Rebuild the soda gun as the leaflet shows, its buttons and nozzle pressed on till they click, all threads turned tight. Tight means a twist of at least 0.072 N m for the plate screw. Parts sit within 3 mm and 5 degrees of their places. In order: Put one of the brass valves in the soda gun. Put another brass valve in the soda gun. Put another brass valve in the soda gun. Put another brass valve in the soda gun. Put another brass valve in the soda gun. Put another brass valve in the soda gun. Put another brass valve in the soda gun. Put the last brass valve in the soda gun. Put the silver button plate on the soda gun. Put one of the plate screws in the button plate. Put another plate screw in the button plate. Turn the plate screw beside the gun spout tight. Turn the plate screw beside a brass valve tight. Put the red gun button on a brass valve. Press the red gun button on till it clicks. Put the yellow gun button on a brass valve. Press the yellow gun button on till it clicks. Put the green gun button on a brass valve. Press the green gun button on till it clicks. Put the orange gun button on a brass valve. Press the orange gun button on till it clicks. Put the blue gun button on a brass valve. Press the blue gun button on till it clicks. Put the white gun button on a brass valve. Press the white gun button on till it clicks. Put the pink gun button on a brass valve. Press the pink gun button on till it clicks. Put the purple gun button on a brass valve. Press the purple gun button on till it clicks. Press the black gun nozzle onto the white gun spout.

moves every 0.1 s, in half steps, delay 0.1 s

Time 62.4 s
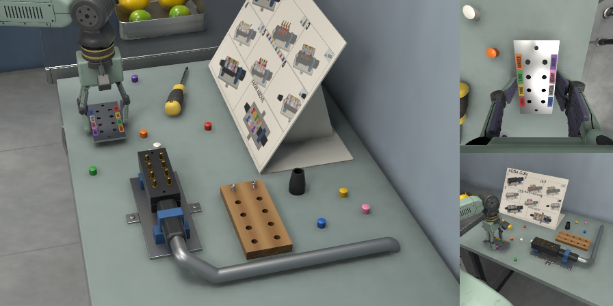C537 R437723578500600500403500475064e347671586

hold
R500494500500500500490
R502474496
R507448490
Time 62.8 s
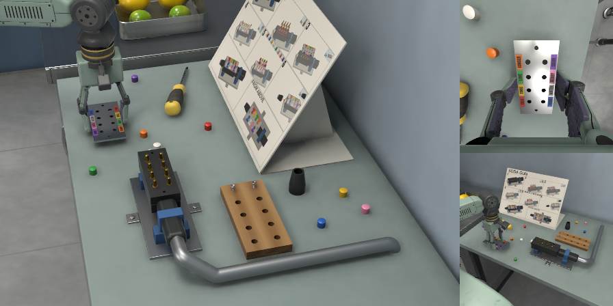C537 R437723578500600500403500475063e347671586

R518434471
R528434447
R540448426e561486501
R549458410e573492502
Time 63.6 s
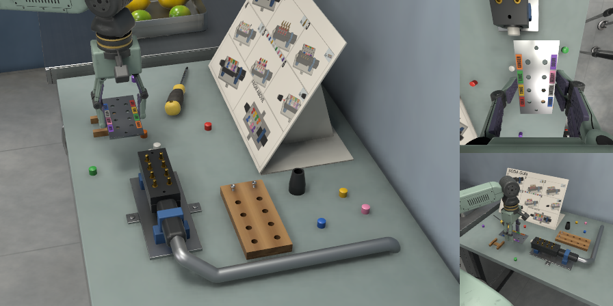C537 R451705553500600500403500475063e367661583

R554486399498498499500
R553490401
R551496407e592502471
R544506421e582518478
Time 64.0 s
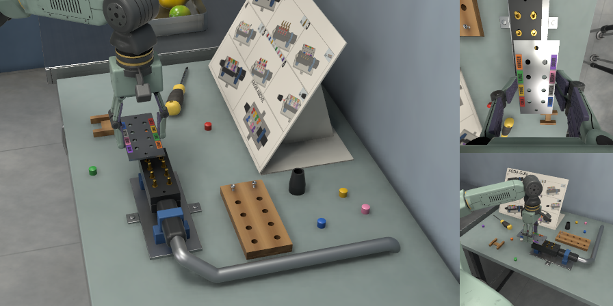C537 R462702532500600500403500474063e386659579

R530518448e555518485
R516524470e530510492
R506516487
hold
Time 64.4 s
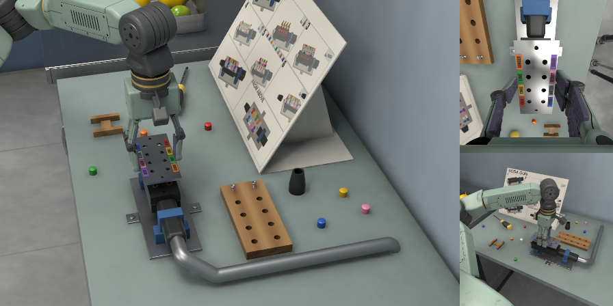C537 R468705520500600500403500474063e399662576

R500500500
hold
R500500500
R500504500
R500508500
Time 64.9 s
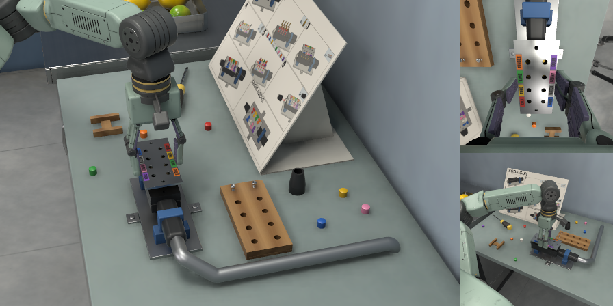C537 R469706520500600500403500474063e399662576

R500510500
R499510502
R499512502
R500512500
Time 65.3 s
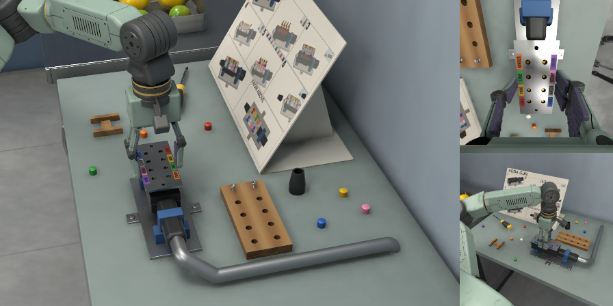C537 R469708520500600500403500474063e400663576

R500510500
R500506500
R500506500
hold
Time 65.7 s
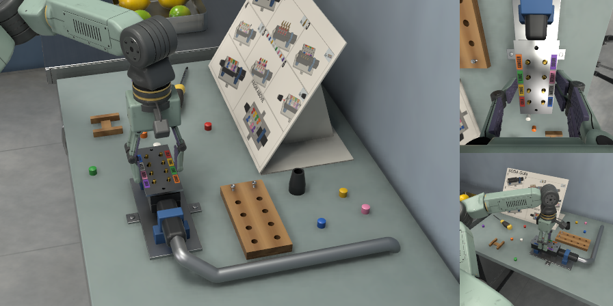C537 R469710520500600500403500474063e399664577

R500502500
hold
hold
R500502500500500500513
hold
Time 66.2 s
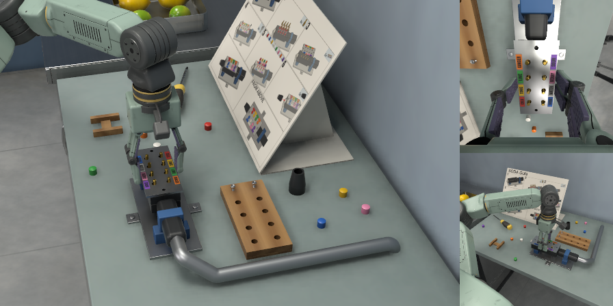C537 R469710520500600500403500474063e400664577

hold
hold
hold
hold
R500490500
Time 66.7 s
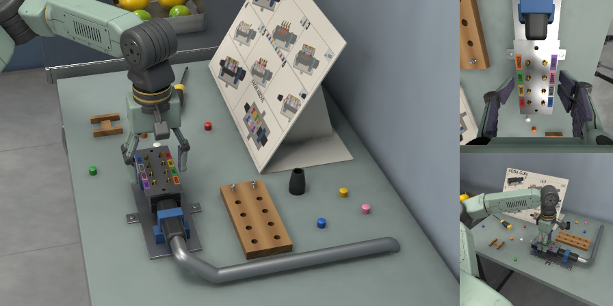C537 R469711520500600500403500474076e400664577

R500470500
R509460500
R527466499
R557482500500500500460
